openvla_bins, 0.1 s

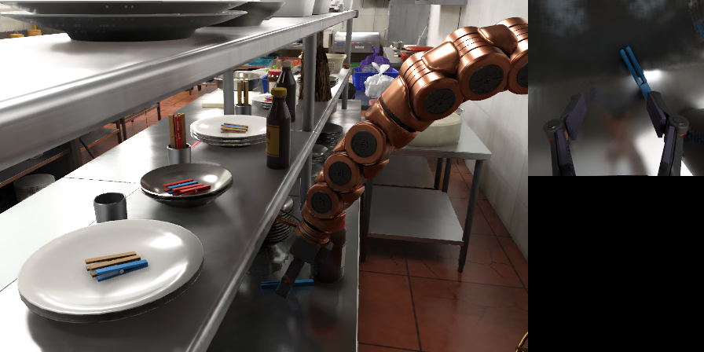R 52 224 969, -34 83 45, 35 -33 88, 72. Camera 596, 0 -93 -36

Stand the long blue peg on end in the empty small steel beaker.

126 127 133 128 132 129 191
